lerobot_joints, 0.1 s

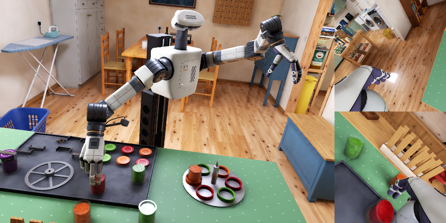R joints -27 49 64 96 47 -80 9, 298 -733 86, 0 0 -100, 72 -69 0, 67, tips 15 6 125, 24 88 125, 6 88 125, -10 40 66, -22 39 59. L joints 110 6 -71 65 68 -98 54, 629 -19 415, 0 0 -100, -100 0 0, 96, tips 15 12 123, 21 -106 124, 4 -106 125, -13 -107 122, -28 -104 102. Torso joints 615. Base. Camera 920 -1146 684, -57 71 -42, 75 65 9
{"right_j1.pos": -27.4, "right_j2.pos": 49.1, "right_j3.pos": 63.5, "right_j4.pos": 96.1, "right_j5.pos": 47.0, "right_j6.pos": -80.2, "right_j7.pos": 8.6, "right_grip.pos": 70, "right_thumb_x.pos": 15.4, "right_thumb_y.pos": 5.6, "right_thumb_z.pos": 124.6, "right_index_x.pos": 23.9, "right_index_y.pos": 87.9, "right_index_z.pos": 125.5, "right_middle_x.pos": 6.1, "right_middle_y.pos": 87.9, "right_middle_z.pos": 125.5, "right_ring_x.pos": -10.2, "right_ring_y.pos": 40.0, "right_ring_z.pos": 66.1, "right_little_x.pos": -21.6, "right_little_y.pos": 38.8, "right_little_z.pos": 59.4, "left_j1.pos": 110.3, "left_j2.pos": 6.3, "left_j3.pos": -70.9, "left_j4.pos": 65.0, "left_j5.pos": 67.6, "left_j6.pos": -97.9, "left_j7.pos": 54.4, "left_grip.pos": 100, "left_thumb_x.pos": 15.1, "left_thumb_y.pos": 12.0, "left_thumb_z.pos": 123.1, "left_index_x.pos": 21.1, "left_index_y.pos": -105.7, "left_index_z.pos": 124.2, "left_middle_x.pos": 4.0, "left_middle_y.pos": -106.2, "left_middle_z.pos": 125.3, "left_ring_x.pos": -12.5, "left_ring_y.pos": -106.9, "left_ring_z.pos": 121.5, "left_little_x.pos": -28.1, "left_little_y.pos": -104.4, "left_little_z.pos": 102.2, "t1.pos": 615.5, "forward.pos": 0.0, "left.pos": 0.0, "turn_left.pos": 0.0}

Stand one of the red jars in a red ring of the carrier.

{"right_j1.pos": -27.1, "right_j2.pos": 47.3, "right_j3.pos": 61.8, "right_j4.pos": 95.5, "right_j5.pos": 46.0, "right_j6.pos": -77.7, "right_j7.pos": 8.1, "right_grip.pos": 47, "right_thumb_x.pos": 15.0, "right_thumb_y.pos": 16.9, "right_thumb_z.pos": 124.6, "right_index_x.pos": 23.9, "right_index_y.pos": 75.4, "right_index_z.pos": 125.5, "right_middle_x.pos": 6.1, "right_middle_y.pos": 75.4, "right_middle_z.pos": 125.5, "right_ring_x.pos": -10.2, "right_ring_y.pos": 40.0, "right_ring_z.pos": 66.1, "right_little_x.pos": -21.1, "right_little_y.pos": 38.8, "right_little_z.pos": 58.8, "left_j1.pos": 110.3, "left_j2.pos": 6.3, "left_j3.pos": -70.9, "left_j4.pos": 65.0, "left_j5.pos": 67.6, "left_j6.pos": -97.9, "left_j7.pos": 54.4, "left_grip.pos": 100, "left_thumb_x.pos": 15.1, "left_thumb_y.pos": 12.0, "left_thumb_z.pos": 123.1, "left_index_x.pos": 21.1, "left_index_y.pos": -105.7, "left_index_z.pos": 124.2, "left_middle_x.pos": 4.0, "left_middle_y.pos": -106.2, "left_middle_z.pos": 125.3, "left_ring_x.pos": -12.5, "left_ring_y.pos": -106.9, "left_ring_z.pos": 121.5, "left_little_x.pos": -28.1, "left_little_y.pos": -104.4, "left_little_z.pos": 102.2, "t1.pos": 615.5, "forward.pos": 0.1, "left.pos": 0.0, "turn_left.pos": 0.0}
